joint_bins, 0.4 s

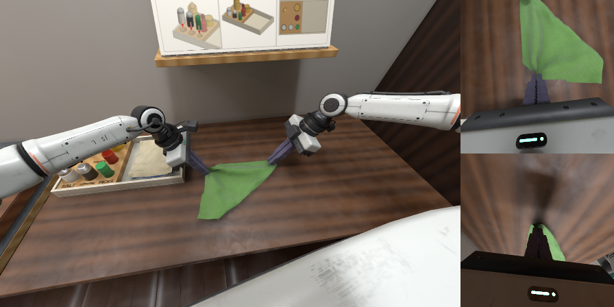R joints 91 72 -110 102 110 -52 117, 455 -292 831, 14 45 -88, -98 17 -7, 2. L joints 79 15 -93 74 -81 64 -46, 497 -51 822, -7 -41 -91, -98 17 0, 3. Torso joints 336. Base. Head -19 49. Camera 144 -25 1303, 62 -21 -75, -32 -95 0

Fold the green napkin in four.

128 128 128 128 128 128 128 0 128 123 130 116 131 131 121 63 128 128 128 128 128 128
